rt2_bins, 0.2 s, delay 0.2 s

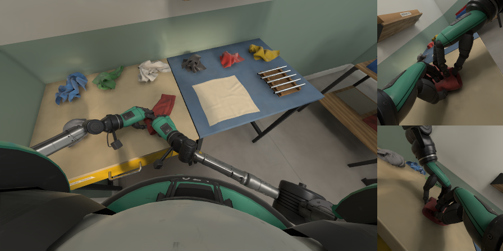R 355 180 814, 41 43 -80, 56 58 59, 5, tips 15 37 125, 21 57 126, 4 57 125, -13 57 121, -28 59 109. L 379 222 802, 24 -23 -94, -68 65 -33, 30, tips 15 -26 124, 21 -70 126, 4 -70 125, -13 -66 121, -27 -70 110. Base. Head 5 57. Camera 103 6 1321, 47 5 -88, 9 -100 -1

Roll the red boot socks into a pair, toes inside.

0 126 126 131 129 127 129 240 128 128 128 128 128 128 128 128 128 128 128 128 128 128 128 129 127 128 125 126 128 235 128 127 128 128 131 128 128 130 128 128 129 128 128 129 128 128 128 128 128 128
